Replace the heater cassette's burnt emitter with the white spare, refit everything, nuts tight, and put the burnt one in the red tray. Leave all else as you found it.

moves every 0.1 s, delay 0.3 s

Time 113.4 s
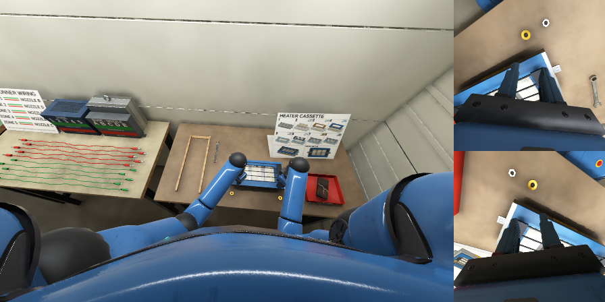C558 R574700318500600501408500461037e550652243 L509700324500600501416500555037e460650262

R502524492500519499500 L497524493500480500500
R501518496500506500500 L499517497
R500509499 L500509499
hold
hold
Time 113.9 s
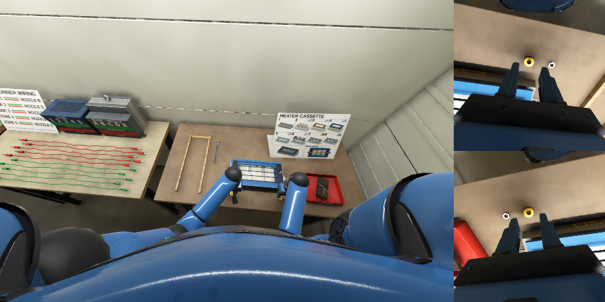C558 R576712310500600500400500509037e546652236 L506712317500600500400500509037e455651255

hold
hold
R500510500 L500509500
R501519500 L500519500
R501521499 L501521500
R500517500 L501517500
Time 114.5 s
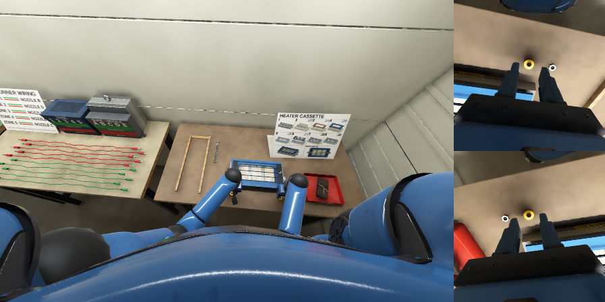C558 R576714310500600500400500509037e546651236 L506714317500600500400500509037e455651255

R500510500 L500509500
hold
L500500500
R499499499500500500473 L500500500500500500473
hold
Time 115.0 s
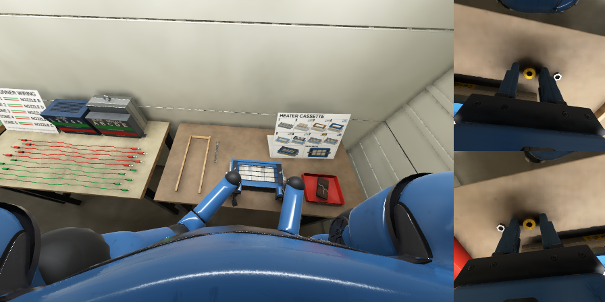C558 R576723310500600500400500509037e546652237 L506722316500600500400500509037e455651256

R500500500
hold
hold
hold
hold
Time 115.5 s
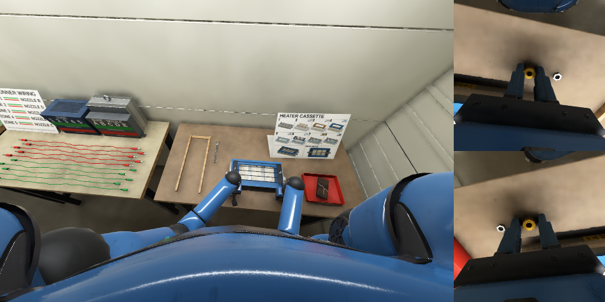C558 R576723310500600500400500509025e546652237 L506722317500600500400500509021e455651256

hold
R500489500 L500489500
R500477501 L500477500
R500466502 L500466502
R500460506 L501460506
R500461516 L502461516
R501466527 L504466526
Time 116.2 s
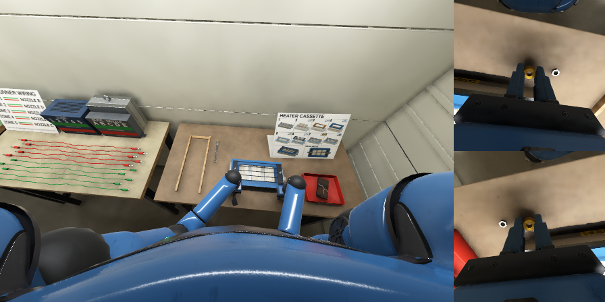C558 R576718310500600500400500509021e546652236 L506717316500600500400500509021e455651255

R501477537 L506476536
R502486544 L507486543
R501491545 L507491545
R501494543 L506493542
R500497532 L505497532
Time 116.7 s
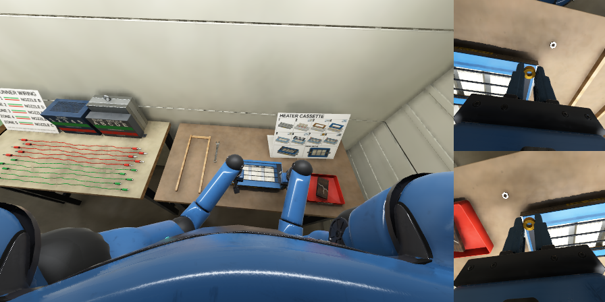C558 R577699321500600500400500509021e551653247 L508699328500600500400500509021e460649264

R500500520 L503500520
R500503509 L501503509
R500505502 L500506502
R500507499 L500507499
R500507499 L500506499
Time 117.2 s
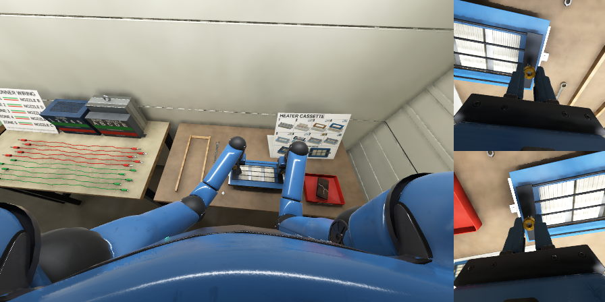C558 R577697340500600500400500509021e556652264 L511696346500600500400500509021e468642279

R500504500 L500504500
hold
hold
hold
R500506500 L500506500
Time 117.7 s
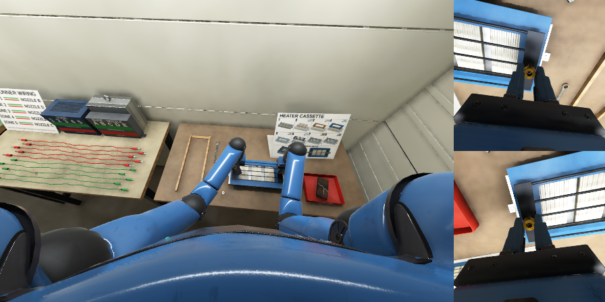C558 R577700342500600500400500509021e556652265 L511700347500600500400500509021e468642280

R500512500 L500511500
R500510500 L499510500
R500506501500500500513 L500506501500500500513
hold
hold
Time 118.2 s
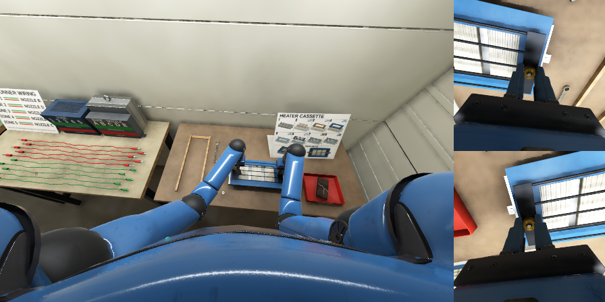C558 R577703341500600500400500509021e556652265 L511703347500600500400500509021e468642280

hold
hold
hold
L500500499
hold
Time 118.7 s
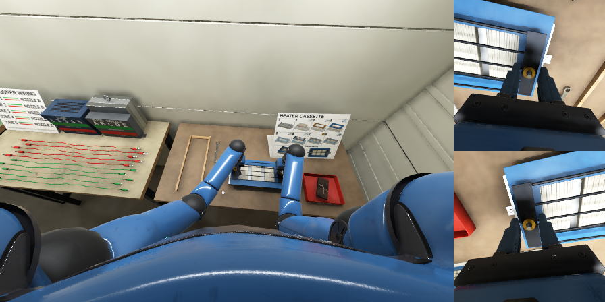C558 R577704342500600500400500509034e556652265 L511704348500600500400500509034e468641280

hold
hold
R500489499 L500489500
R500479497500500500496 L498480498500500500496
R504481487 L493482488
